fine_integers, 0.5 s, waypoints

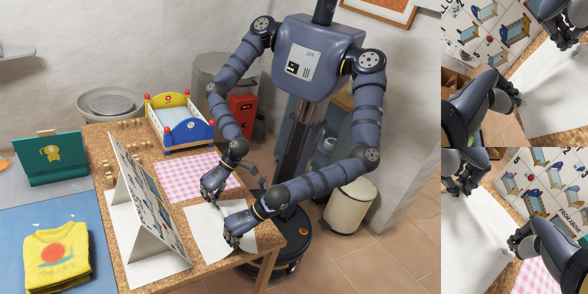R 578 25 48, 1 0 -100, 99 -14 1, 0, tips 15 41 122, 24 46 124, 5 44 124, -12 47 122, -27 49 109. L 643 181 47, 1 0 -100, -79 61 -1, 0, tips 15 -33 124, 22 -46 124, 4 -46 125, -13 -47 122, -28 -49 109. Base. Camera 1194 518 859, -64 -51 -58, -68 73 11
57820,2549,4819,23597,20591,177,0,1532,4070,12215,2379,4589,12426,472,4376,12399,-1225,4666,12200,-2746,4880,10929,64301,18059,4700,-13764,28152,-71,0,1482,-3294,12391,2162,-4556,12404,401,-4567,12527,-1259,-4672,12196,-2774,-4882,10930,0,0,0

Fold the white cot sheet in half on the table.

57975,2487,5004,23590,20598,153,0,1544,4202,12134,2066,4561,12320,413,4806,12394,-1225,5066,12200,-2746,5280,10929,64358,18029,4865,-13772,28178,-86,74,1707,-5170,11732,1955,-3629,11998,460,-4258,12262,-1259,-4665,12196,-2756,-4917,10927,-5,0,4
